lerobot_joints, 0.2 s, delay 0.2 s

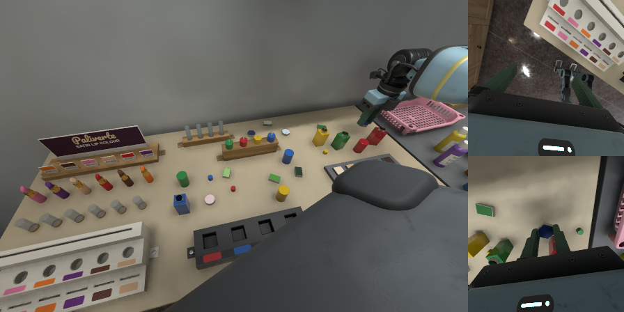R joints 111 89 -90 66 -86 81 -8, 381 -731 838, 2 0 -100, -26 -97 -1, 28. L joints 25 101 19 135 -72 92 -132, 335 369 978, 0 0 -100, 0 -100 0, 110. Torso joints 364. Base. Head -32 50. Camera 195 -41 1260, 54 -34 -77, -53 -85 0
{"right_j1.pos": 110.7, "right_j2.pos": 88.8, "right_j3.pos": -89.6, "right_j4.pos": 65.9, "right_j5.pos": -85.7, "right_j6.pos": 80.6, "right_j7.pos": -8.3, "right_grip.pos": 26, "left_j1.pos": 25.3, "left_j2.pos": 101.4, "left_j3.pos": 19.0, "left_j4.pos": 134.8, "left_j5.pos": -72.0, "left_j6.pos": 91.7, "left_j7.pos": -132.5, "left_grip.pos": 100, "t1.pos": 363.8, "forward.pos": 0.0, "left.pos": 0.0, "turn_left.pos": 0.0, "pan.pos": -32.1, "tilt.pos": 50.0}

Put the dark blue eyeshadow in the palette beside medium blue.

{"right_j1.pos": 115.3, "right_j2.pos": 99.5, "right_j3.pos": -83.9, "right_j4.pos": 82.5, "right_j5.pos": -89.1, "right_j6.pos": 90.4, "right_j7.pos": -9.6, "right_grip.pos": 23, "left_j1.pos": 25.6, "left_j2.pos": 101.4, "left_j3.pos": 19.2, "left_j4.pos": 134.8, "left_j5.pos": -71.8, "left_j6.pos": 91.9, "left_j7.pos": -132.5, "left_grip.pos": 100, "t1.pos": 362.4, "forward.pos": 0.0, "left.pos": 0.0, "turn_left.pos": 0.0, "pan.pos": -32.0, "tilt.pos": 50.0}
